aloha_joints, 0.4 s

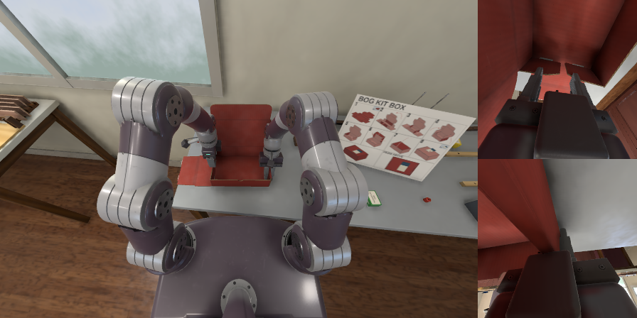R joints -8 30 31 92 4 51 5, 356 -135 29, -41 0 -91, -1 -100 0, 13. L joints -12 20 21 106 -1 31 -77, 419 115 89, 3 1 -100, -100 -1 -3, 56. Torso joints 701. Base. Head 0 57. Camera 10 -2 713, 55 0 -84, 0 -100 0
[-0.205, 0.351, 0.363, 1.856, -0.021, 0.544, -1.342, 0.60, -0.140, 0.530, 0.532, 1.602, 0.074, 0.893, 0.091, 0.14, 0.701, 0.000, 0.000, 0.000, 0.001, 0.995]

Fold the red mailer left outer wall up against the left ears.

[-0.026, 0.188, 0.359, 1.986, -0.005, 0.583, -0.915, 0.17, -0.146, 0.561, 0.538, 1.586, 0.081, 0.891, 0.090, 0.07, 0.700, 0.000, 0.000, -0.001, 0.001, 0.994]
